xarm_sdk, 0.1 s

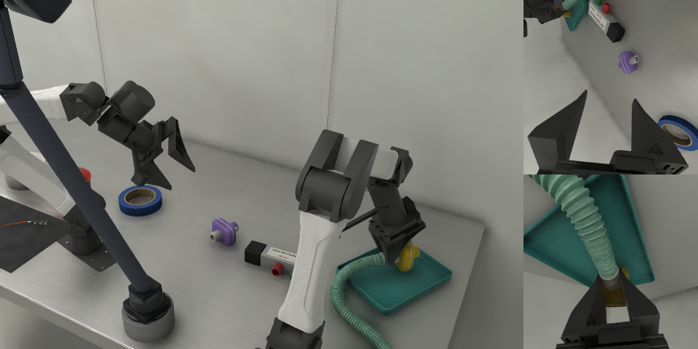R 439 -282 907, 29 -28 -92, 56 83 -8, 27. L 209 122 1057, 65 -35 -68, -37 63 -68, 75. Camera -454 -655 1672, 66 54 -52, 64 -77 1
right.set_servo_cartesian([438.5, -282.2, 907.1, -174.8, 23.2, 148.1])
right.set_gripper_position(308)
left.set_servo_cartesian([208.6, 122.2, 1056.7, -134.8, 16.2, -133.9])
left.set_gripper_position(850)

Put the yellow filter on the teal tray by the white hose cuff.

right.set_servo_cartesian([438.2, -280.8, 899.9, -173.9, 22.5, 148.7])
right.set_gripper_position(194)
